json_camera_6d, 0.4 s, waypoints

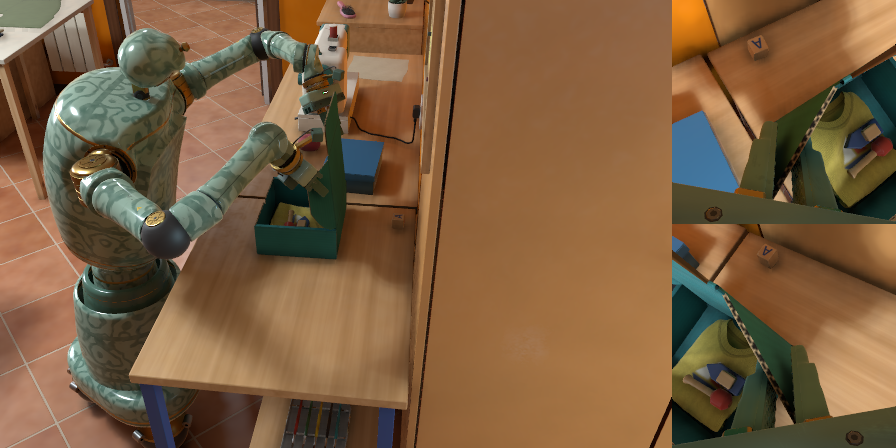R -37 -81 1507, 50 43 75, 58 48 -66, 13. L 0 -243 1730, 38 92 11, -77 37 -52, 13. Base. Camera 1026, 0 -82 -58
{"right": {"position": [-0.037, -0.081, 1.507], "rotation": [0.643, -0.766, 0.012, 0.579, 0.475, -0.663], "gripper": 0.013}, "left": {"position": [0.000, -0.243, 1.730], "rotation": [0.521, -0.116, -0.846, -0.767, 0.372, -0.523], "gripper": 0.013}, "base": [0.000, 0.000, 0.000]}

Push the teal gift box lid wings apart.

{"right": {"position": [-0.044, -0.088, 1.516], "rotation": [0.740, -0.659, -0.134, 0.344, 0.542, -0.767], "gripper": 0.012}, "left": {"position": [-0.009, -0.237, 1.723], "rotation": [0.663, -0.206, -0.719, -0.575, 0.474, -0.667], "gripper": 0.012}, "base": [0.000, 0.000, 0.000]}
